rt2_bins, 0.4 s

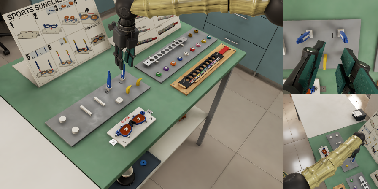R 850 -459 129, 0 0 -100, -51 -86 0, 30. Camera 446 314 802, 27 -67 -70, -88 -46 10

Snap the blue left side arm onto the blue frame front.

0 150 104 131 128 127 180 186
